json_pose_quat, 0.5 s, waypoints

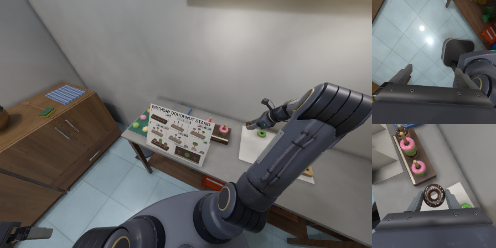R 403 -518 976, 43 26 -87, 52 -86 0, 55. L 141 401 1086, 0 0 -100, 0 -100 0, 110. Base. Camera 46 -21 1530, 63 -17 -75, -26 -96 0
{"right": {"position": [0.403, -0.518, 0.976], "rotation": [0.068, -0.930, -0.261, -0.249], "gripper": 0.055}, "left": {"position": [0.141, 0.401, 1.086], "rotation": [0.001, -1.000, 0.000, 0.001], "gripper": 0.110}, "base": [0.000, 0.000, 0.000]}

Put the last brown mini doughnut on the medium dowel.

{"right": {"position": [0.477, -0.401, 0.962], "rotation": [0.081, -0.916, -0.308, -0.244], "gripper": 0.054}}
